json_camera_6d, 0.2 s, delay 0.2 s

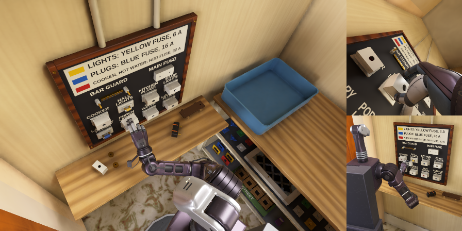R -179 34 962, -39 -75 53, -4 -57 -82, 29, tips 13 16 105, 20 58 105, 8 58 105, -9 36 47, -18 35 43. Base. Camera 1906, 8 -55 -83
{"arm": {"position": [-0.179, 0.034, 0.962], "rotation": [-0.921, 0.339, -0.191, -0.037, -0.565, -0.824], "gripper": 0.029, "thumb": [0.013, 0.016, 0.105], "index": [0.020, 0.058, 0.105], "middle": [0.008, 0.058, 0.105], "ring": [-0.009, 0.036, 0.047], "little": [-0.018, 0.035, 0.043]}, "base": [0.000, 0.000, 0.000]}

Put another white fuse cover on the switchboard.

{"arm": {"position": [-0.167, 0.012, 0.968], "rotation": [-0.938, 0.239, -0.252, 0.084, -0.550, -0.831], "gripper": 0.014, "thumb": [0.017, 0.054, 0.088], "index": [0.017, 0.038, 0.098], "middle": [0.005, 0.038, 0.096], "ring": [-0.009, 0.036, 0.047], "little": [-0.018, 0.035, 0.043]}, "base": [0.000, 0.000, 0.000]}
